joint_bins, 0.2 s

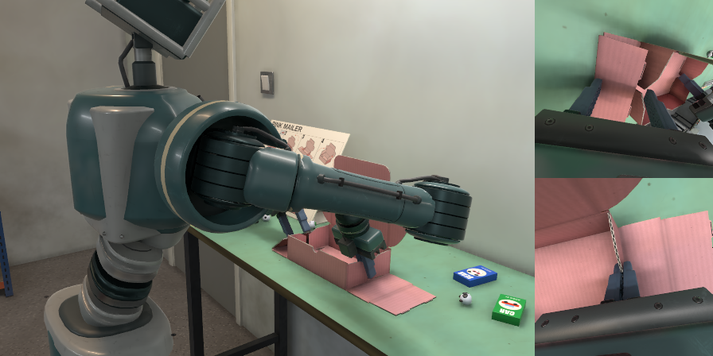R joints 74 31 -96 105 50 -76 81, 484 -88 27, 39 0 -92, 0 -100 0, 2. L joints 69 52 -86 89 111 -56 24, 486 167 42, 1 -61 -79, -1 -79 61, 67. Torso joints 378. Base. Camera -277 -779 504, 56 79 -25, 82 -58 -1

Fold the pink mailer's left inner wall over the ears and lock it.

128 128 128 128 128 128 128 0 122 140 133 146 126 152 133 154 128 128 128 128
